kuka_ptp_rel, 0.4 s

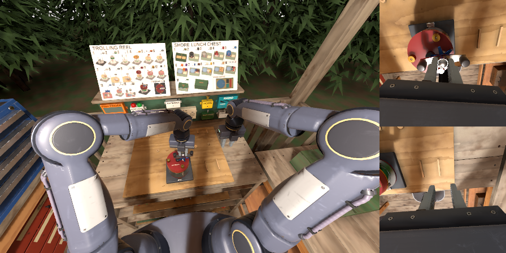R joints -11 13 -9 104 -20 65 11, 415 -249 214, 0 0 -100, 0 -100 0, 31. L joints -29 39 11 94 -25 64 41, 416 -28 178, 0 0 -100, -20 -98 0, 20. Torso joints 566. Base. Camera 54 -12 723, 71 -10 -70, -14 -99 0

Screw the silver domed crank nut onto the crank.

L: PTP_REL {A1 7.70, A2 1.79, A3 11.28, A4 -0.21, A5 -7.00, A6 3.03, A7 -44.58}
L: GRIP(0.1)
